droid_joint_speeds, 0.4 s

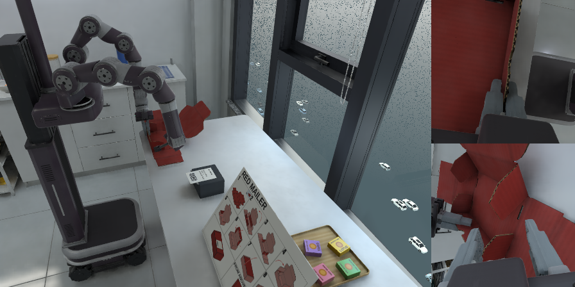R joints 23 79 8 84 -115 -60 71, 436 -155 78, 4 84 -55, 47 -50 -73, 56. L joints -8 37 72 69 -84 -30 3, 337 38 38, 1 -50 -87, -100 -1 0, 7. Torso joints 786. Base. Camera 226 -1389 838, 29 80 -53, 94 -33 1

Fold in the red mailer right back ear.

[-0.03, -0.10, 0.13, -0.06, 0.01, -0.15, -1.54, 0.00, 0.00, 0.00, 0.00, 0.00, 0.00, 0.00, 0.00, 1.00, 0.000, 0.000, 0.000, 0.000]
